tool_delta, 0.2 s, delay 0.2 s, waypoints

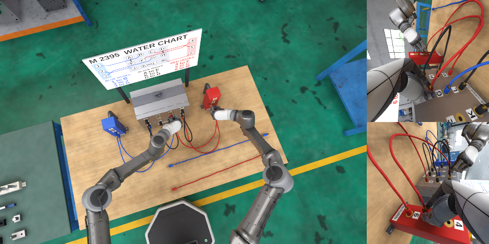R 193 1231 394, -22 66 72, -96 0 -29, 2, tips 16 38 134, 17 64 136, 7 48 67, -11 47 60. L -56 1171 315, -22 66 72, -95 0 -30, 2, tips 16 -38 135, 17 -64 136, 7 -49 67, -11 -47 60. Base. Camera 1350, 1 97 24, 100 -1 0

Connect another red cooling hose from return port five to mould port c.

R496500505501500499498t510539480i509461478m500501500r500500500 L496500505500499500498t507472489i505529487m500500500r500500500 B500501500
